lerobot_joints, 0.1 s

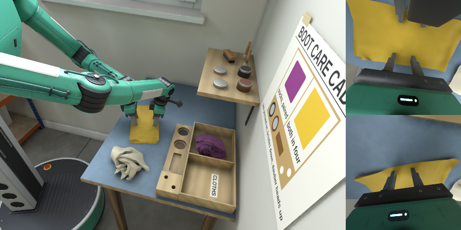R joints 64 -8 -95 35 -96 76 48, 637 56 16, -19 0 -98, -7 -100 1, 42. L joints 30 18 -57 92 26 -88 50, 541 67 17, 18 -1 -98, -6 -100 0, 42. Torso joints 781. Base. Camera 576 -695 731, 15 73 -66, 99 -14 7
{"right_j1.pos": 63.7, "right_j2.pos": -7.6, "right_j3.pos": -94.8, "right_j4.pos": 34.5, "right_j5.pos": -96.4, "right_j6.pos": 75.9, "right_j7.pos": 47.7, "right_grip.pos": 38, "left_j1.pos": 30.0, "left_j2.pos": 18.5, "left_j3.pos": -57.0, "left_j4.pos": 92.2, "left_j5.pos": 26.3, "left_j6.pos": -87.6, "left_j7.pos": 50.4, "left_grip.pos": 38, "t1.pos": 780.8, "forward.pos": 0.0, "left.pos": 0.0, "turn_left.pos": 0.0}

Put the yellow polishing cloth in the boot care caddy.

{"right_j1.pos": 63.4, "right_j2.pos": -8.0, "right_j3.pos": -94.8, "right_j4.pos": 33.5, "right_j5.pos": -96.4, "right_j6.pos": 75.7, "right_j7.pos": 47.1, "right_grip.pos": 38, "left_j1.pos": 29.9, "left_j2.pos": 18.4, "left_j3.pos": -57.1, "left_j4.pos": 91.7, "left_j5.pos": 26.2, "left_j6.pos": -87.2, "left_j7.pos": 50.2, "left_grip.pos": 38, "t1.pos": 780.7, "forward.pos": -0.2, "left.pos": -0.1, "turn_left.pos": 0.0}
